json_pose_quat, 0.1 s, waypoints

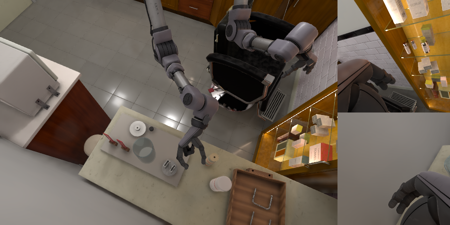R 764 -272 340, 93 -1 -37, -14 -94 -32, 51, tips 15 14 124, 23 79 126, 5 80 125, -11 40 66, -27 37 59. L 557 285 379, 11 -5 -99, -5 -100 5, 96, tips 15 12 123, 26 -105 124, 5 -106 125, -16 -106 122, -40 -102 103. Base. Camera 829 -397 1054, -37 13 -92, 33 94 0
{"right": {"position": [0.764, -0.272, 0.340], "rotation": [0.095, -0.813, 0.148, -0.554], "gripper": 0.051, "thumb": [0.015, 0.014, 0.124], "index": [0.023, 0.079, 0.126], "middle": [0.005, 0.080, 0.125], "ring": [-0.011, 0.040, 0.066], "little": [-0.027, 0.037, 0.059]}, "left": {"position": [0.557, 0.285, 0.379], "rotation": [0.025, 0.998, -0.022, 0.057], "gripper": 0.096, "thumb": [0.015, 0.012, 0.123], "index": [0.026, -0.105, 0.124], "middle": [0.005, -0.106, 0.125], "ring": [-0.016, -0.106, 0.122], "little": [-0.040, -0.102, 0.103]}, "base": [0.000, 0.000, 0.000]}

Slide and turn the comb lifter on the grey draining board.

{"right": {"position": [0.772, -0.284, 0.337], "rotation": [0.084, -0.802, 0.110, -0.581], "gripper": 0.039, "thumb": [0.015, 0.021, 0.124], "index": [0.023, 0.072, 0.126], "middle": [0.005, 0.072, 0.125]}}
